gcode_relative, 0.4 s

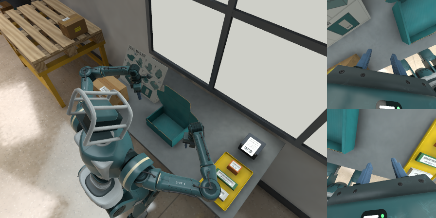R 400 -260 135, 1 1 -100, 53 -85 0, 55. L 436 236 183, 1 -9 -100, -65 -76 6, 55. Base. Camera -117 -547 1234, 43 43 -79, 70 -71 -1

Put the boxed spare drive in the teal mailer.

T1 G91 G1 X-23.8 Y-100.3 Z-4.6 A-0.4 B0.2 C22.9 S70.4
T2 G91 G1 X-2.1 Y8.8 Z4.7 A0.0 B0.5 C-0.8 S54.7
